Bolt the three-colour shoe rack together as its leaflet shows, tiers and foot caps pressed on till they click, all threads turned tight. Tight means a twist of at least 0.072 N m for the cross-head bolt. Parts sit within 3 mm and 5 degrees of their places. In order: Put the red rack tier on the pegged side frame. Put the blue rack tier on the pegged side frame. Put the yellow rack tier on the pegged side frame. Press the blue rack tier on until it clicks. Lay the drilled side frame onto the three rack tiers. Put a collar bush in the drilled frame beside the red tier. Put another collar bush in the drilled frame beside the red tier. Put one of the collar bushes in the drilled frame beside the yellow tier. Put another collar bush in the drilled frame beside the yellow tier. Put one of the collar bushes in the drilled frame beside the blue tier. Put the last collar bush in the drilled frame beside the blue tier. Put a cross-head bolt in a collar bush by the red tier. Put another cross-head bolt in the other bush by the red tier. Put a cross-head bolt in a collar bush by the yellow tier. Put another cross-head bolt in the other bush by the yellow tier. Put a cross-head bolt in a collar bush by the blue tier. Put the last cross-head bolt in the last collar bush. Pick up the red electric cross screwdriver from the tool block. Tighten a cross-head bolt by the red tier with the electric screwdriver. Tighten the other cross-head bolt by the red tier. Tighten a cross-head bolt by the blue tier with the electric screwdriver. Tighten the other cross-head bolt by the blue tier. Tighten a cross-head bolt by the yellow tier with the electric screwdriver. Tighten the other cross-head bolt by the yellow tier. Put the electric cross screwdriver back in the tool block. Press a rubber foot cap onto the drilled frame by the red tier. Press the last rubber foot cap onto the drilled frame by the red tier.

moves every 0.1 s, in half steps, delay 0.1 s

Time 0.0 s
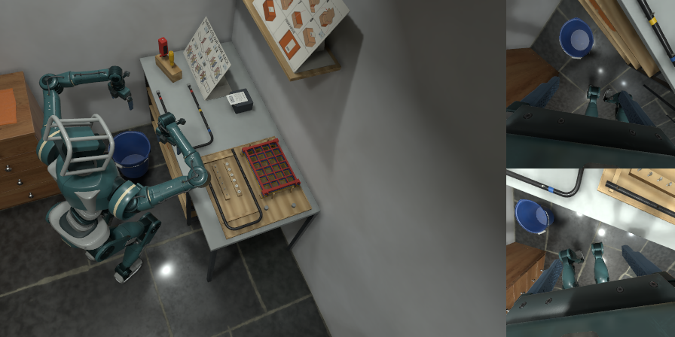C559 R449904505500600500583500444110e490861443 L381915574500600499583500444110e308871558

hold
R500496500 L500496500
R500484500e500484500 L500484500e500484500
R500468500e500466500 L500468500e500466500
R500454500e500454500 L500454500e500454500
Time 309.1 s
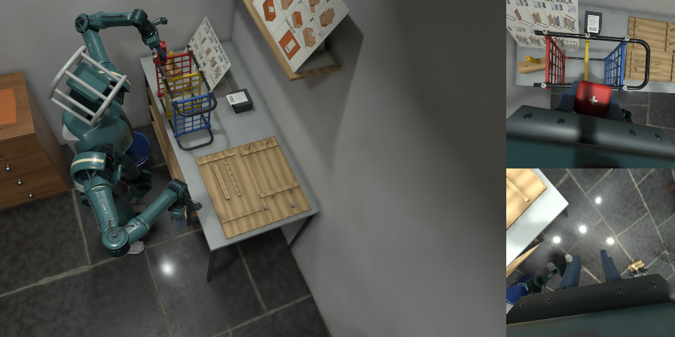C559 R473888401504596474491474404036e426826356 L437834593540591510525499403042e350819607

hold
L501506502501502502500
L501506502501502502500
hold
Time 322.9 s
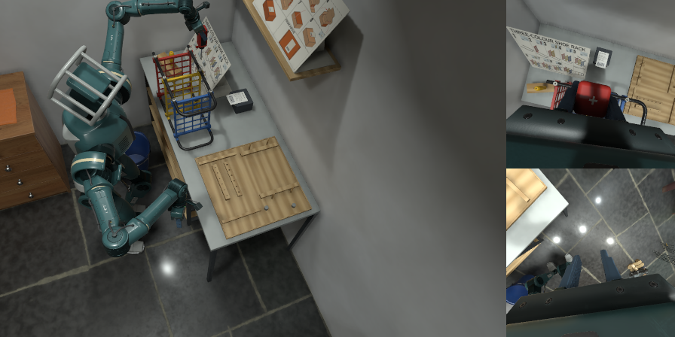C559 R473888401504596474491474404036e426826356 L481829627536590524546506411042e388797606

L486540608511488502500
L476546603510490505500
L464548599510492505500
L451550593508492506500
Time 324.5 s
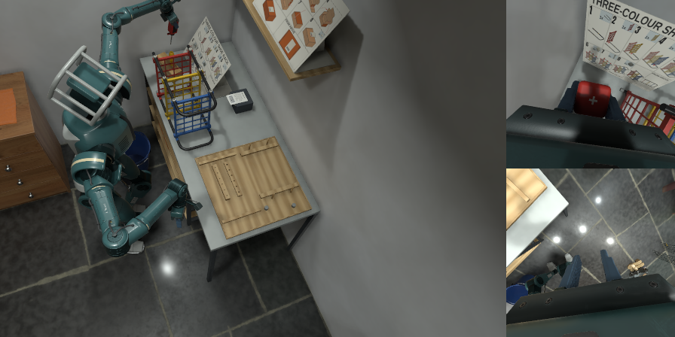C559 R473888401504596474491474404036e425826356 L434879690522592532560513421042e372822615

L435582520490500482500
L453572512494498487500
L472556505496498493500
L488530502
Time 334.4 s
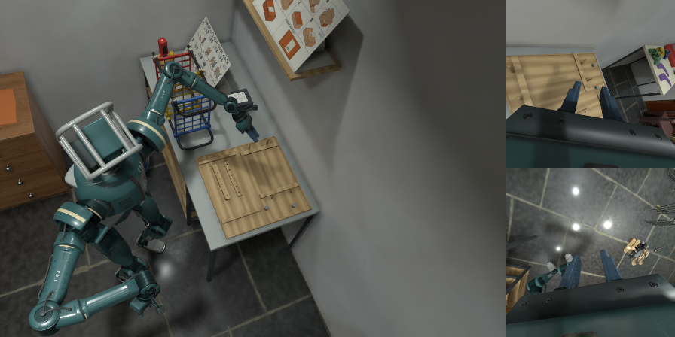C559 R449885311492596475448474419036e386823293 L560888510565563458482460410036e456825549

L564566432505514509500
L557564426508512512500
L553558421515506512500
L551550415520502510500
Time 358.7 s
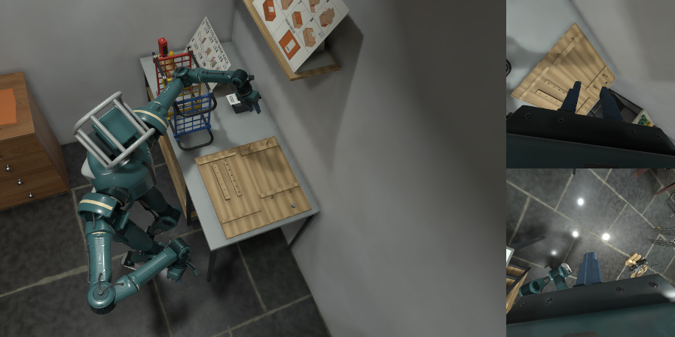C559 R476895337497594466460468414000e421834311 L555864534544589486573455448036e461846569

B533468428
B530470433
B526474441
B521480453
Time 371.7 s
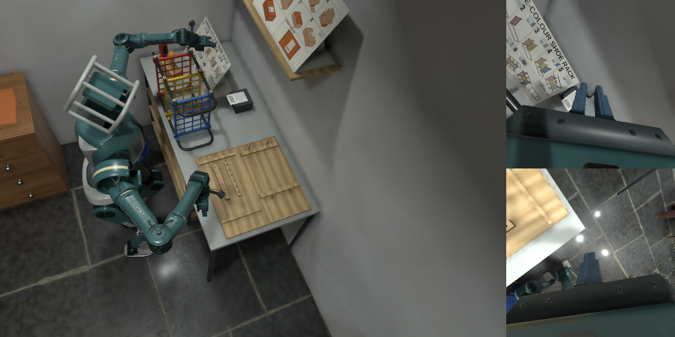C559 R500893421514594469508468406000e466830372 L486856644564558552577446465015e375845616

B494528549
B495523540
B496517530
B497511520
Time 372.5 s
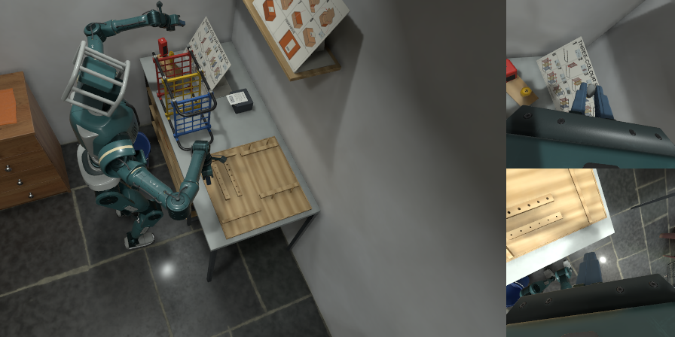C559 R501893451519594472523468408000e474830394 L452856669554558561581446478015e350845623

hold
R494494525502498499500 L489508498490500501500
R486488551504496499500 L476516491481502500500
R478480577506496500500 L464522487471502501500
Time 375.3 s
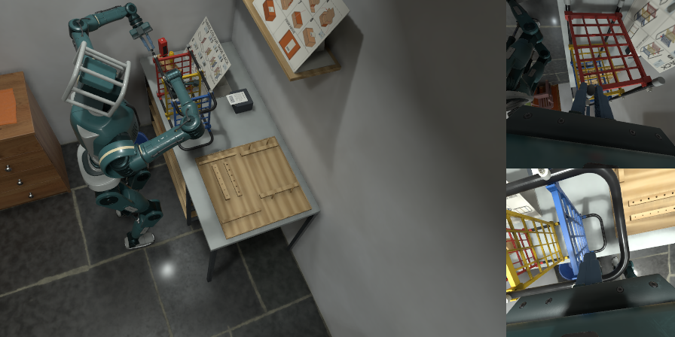C559 R466879554524597510541499409000e480819479 L412883645554565447584463539015e334837617

hold
hold
hold
L502500499
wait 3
R497520505 L504498492512494504500
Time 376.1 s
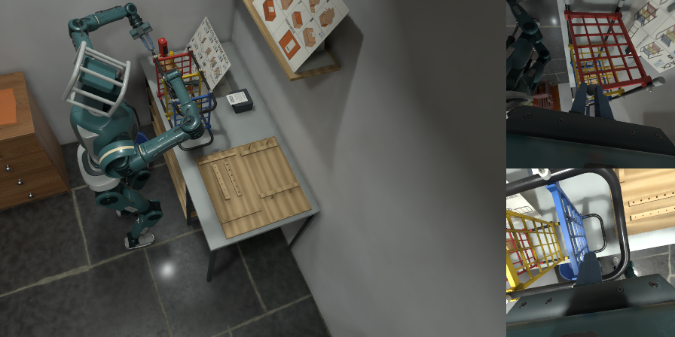C559 R466879554524597510541499409000e480819479 L412883644554565447584463539015e334837617

R494538508 L508496485525490511500
R491544511 L507494483530486515500
R492534515 L505494484530486515500
R491522518 L502494489532486513500
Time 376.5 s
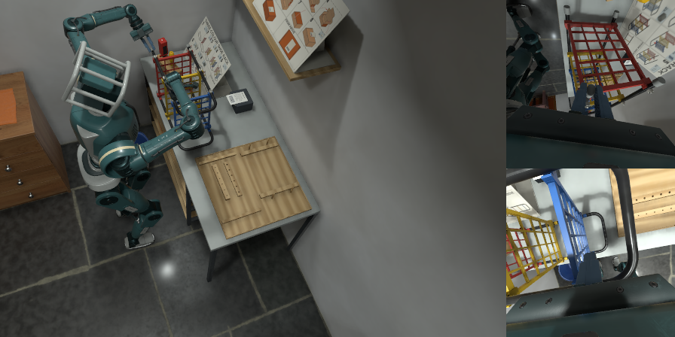C559 R465886556524597510541499409000e479823482 L413882642551577463584463539016e327831612

R489510518 L502496493529486511500
L501498497518492509500
R497500505 L504502499
L504506501499500498492
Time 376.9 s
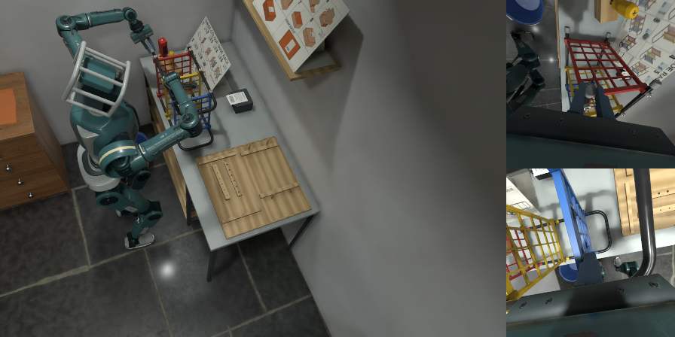C559 R464888559524597510541499409000e478824484 L414881640548586480584462539019e324827610

L502508499494502496500
L503508497485506492500
L507510496475512489500
L508508493470514487500
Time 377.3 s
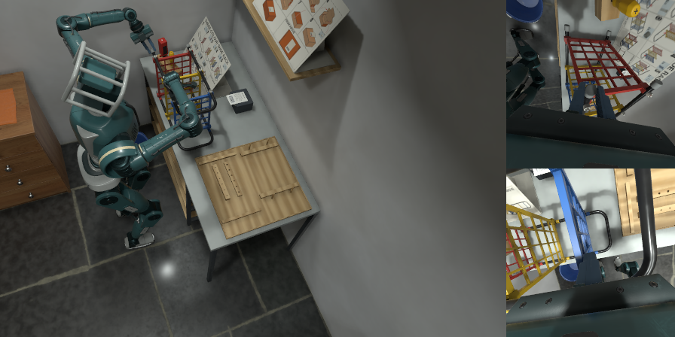C559 R464888559524597510541499409000e478824484 L414882640549583475584462539020e325828610

L508506493470514487500
L508506491470514487500
L508504491472512486500
L506504494482508491500
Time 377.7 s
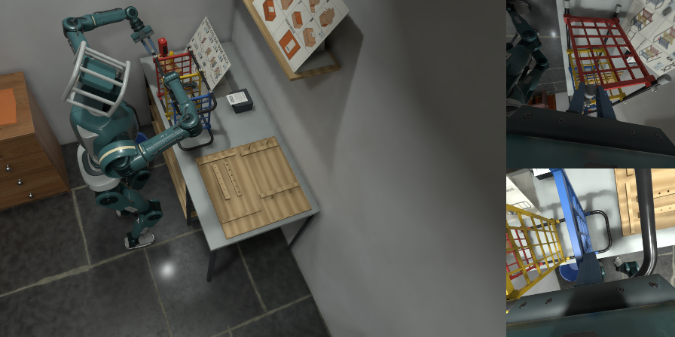C559 R464888559524597510541499409000e478824484 L415882639553571454584462539021e330833614

L505502496492504496500
hold
hold
L503502495
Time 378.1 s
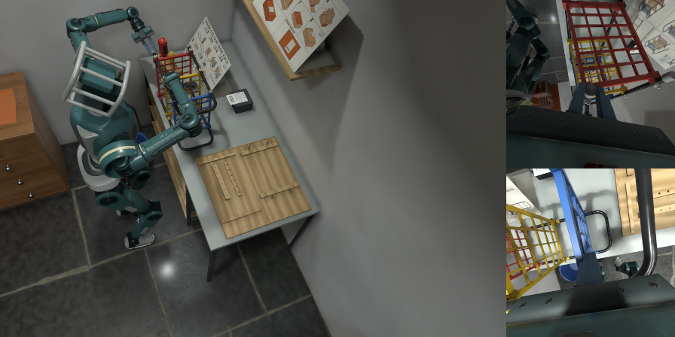C559 R464888559524597510541499409000e478824484 L415883638554564446584462539021e332835616

R501500502 L505500490
R499500504 L507500489
R497500505 L505500490
R497502505 L505502490
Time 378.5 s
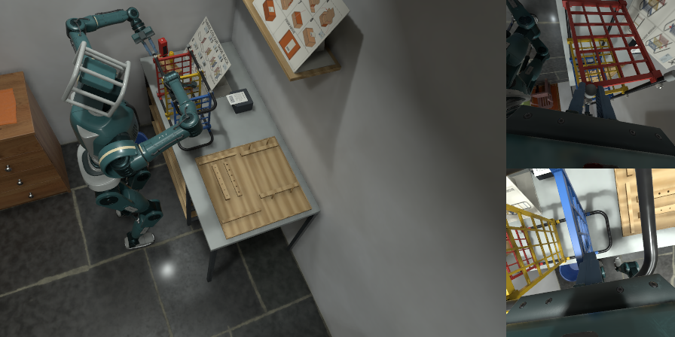C559 R464888559524597510541499409000e477824485 L416882637554565446584462539021e331835615

R496502506 L506502487
R496502508 L508502485
R495502510 L509502484
hold
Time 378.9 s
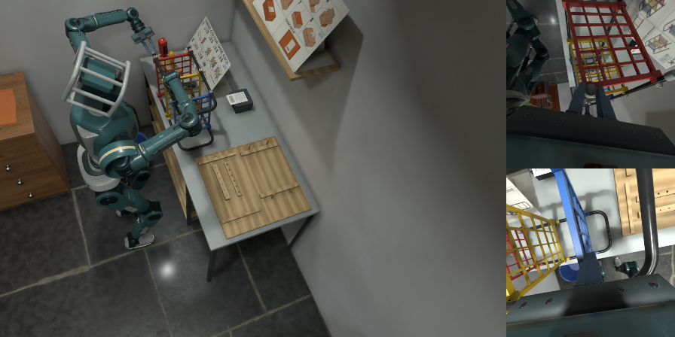C559 R464888559525596509541498409000e477824485 L416882636554565447584462539021e331834615

hold
R498502501 L506502494
R502502493 L504502499497502499515
R502502489
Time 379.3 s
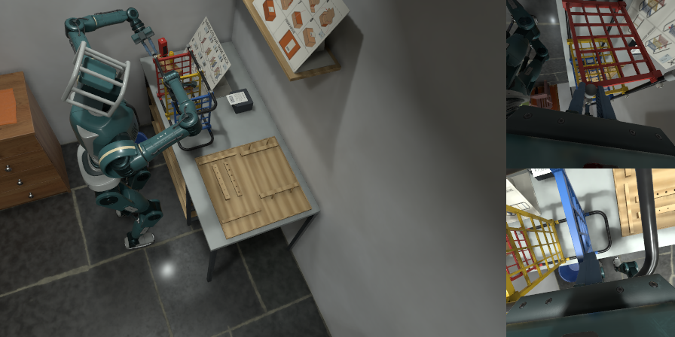C559 R464888559525596509541498409000e477824485 L416882636554565447584462539021e331834615

R506496487 L501500502
R504478488 L492492509
R504456488 L486484515
R506442487 L481478519
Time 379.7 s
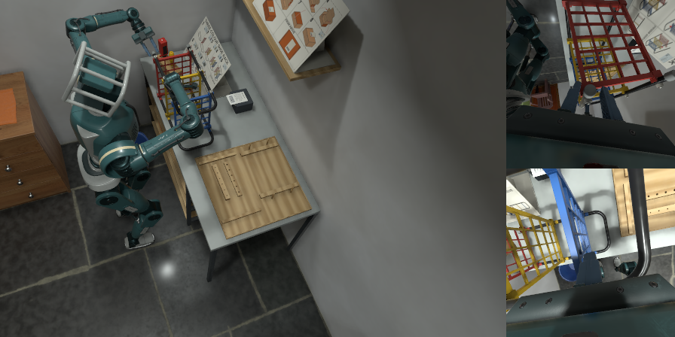C559 R465885557524596510541500409000e479822481 L415882637554565446584462539036e331835615

R506438487 L481476519
R505444484 L486476520
R504452480500500500540 L493478522499502503508
R500470470500500500540 L506478525498504507500
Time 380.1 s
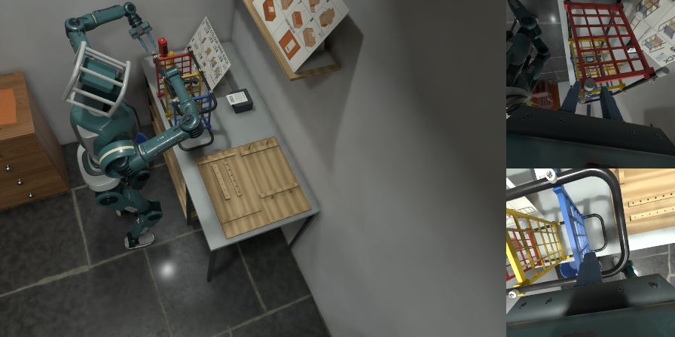C559 R466874554524596511541500409000e479817478 L412877641554564446584462539036e331834615

R499484460500500500540 L520476527499504509500
R497490454498500501532e511484463 L519468519504498511500
R499486452 L506460506511494513500
R497484446 L482454491513492514500
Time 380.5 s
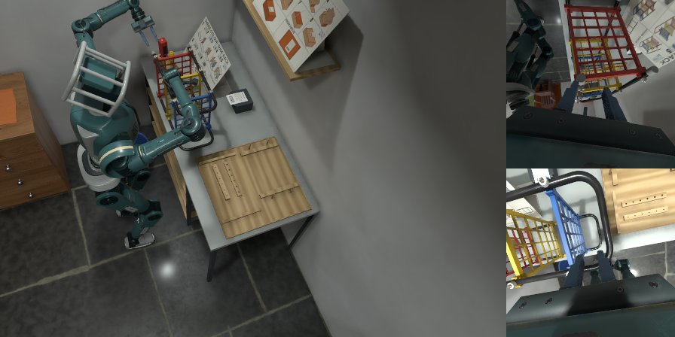C559 R466869545524597510542499409034e481813469 L415871646549569446587468538044e337838619

R495484442 L462452481513490513500
R495484441 L446460472508490504500
R495486442499500498500 L439474468500494494500e429468452
R497488448 L447496474494500487500
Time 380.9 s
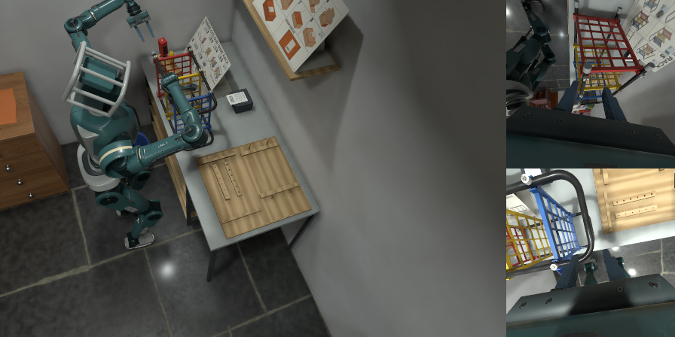C559 R465866533524597510542499409044e484811459 L406862641548575455586470541044e326832611

R497488454500500500500 L465510482490506482500
R498490463 L482518491489510485500
R499494471 L490516495490510489500
R499496485 L497510497494506494500
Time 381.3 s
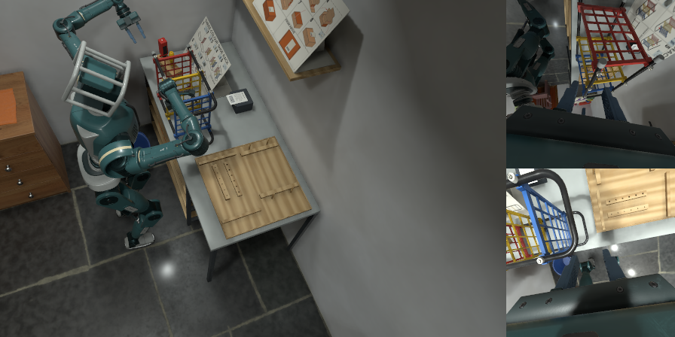C559 R464863525524596511542500409044e485810452 L400863638554567449584464541044e321831608

hold
R500500500
hold
hold
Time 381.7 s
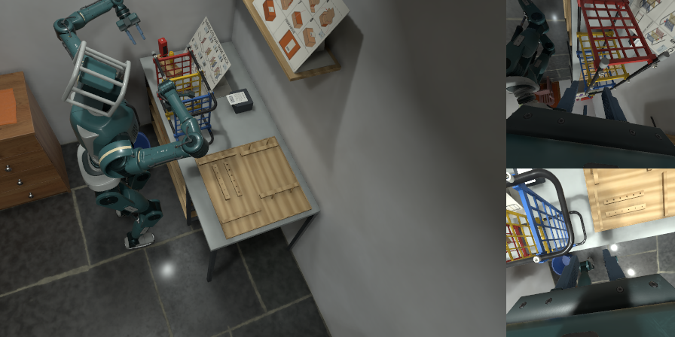C559 R464863523524596510542499409044e485810450 L399864638554564446584462539044e322831608

hold
hold
hold
hold
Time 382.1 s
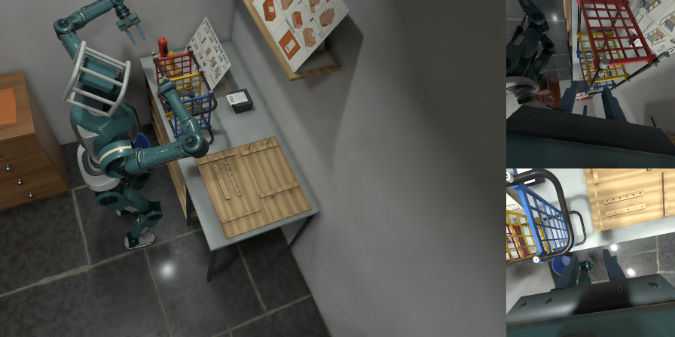C559 R464863523524596510542499409044e485810450 L399864638554565446584462539044e322831608

hold
hold
hold
hold
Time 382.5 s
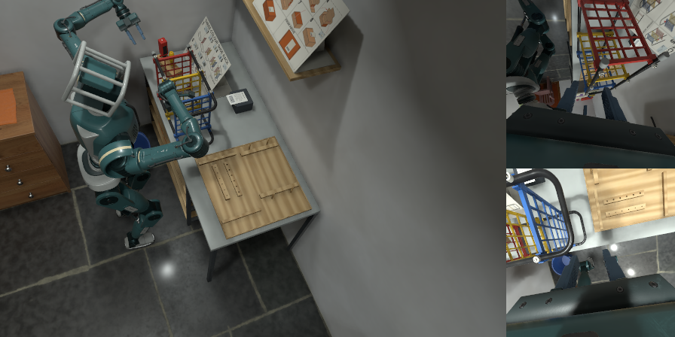C559 R464863523524596510542499409044e485810450 L399864638554565446584462539044e322831608

done
